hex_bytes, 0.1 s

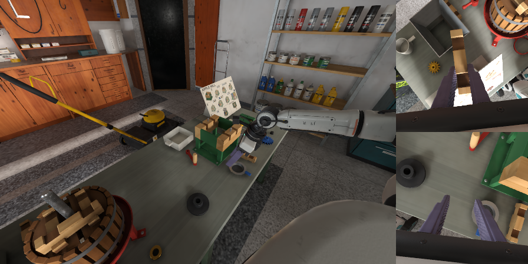R 150 491 457, -31 94 16, 46 0 89, 50. L -502 259 -118, -10 93 34, 96 0 29, 23. Base. Head -34 37. Camera 648, 0 60 80, 100 0 0

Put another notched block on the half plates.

7828F28067FB80A8349B88DF8778997AD8088D5FF4800800800800800
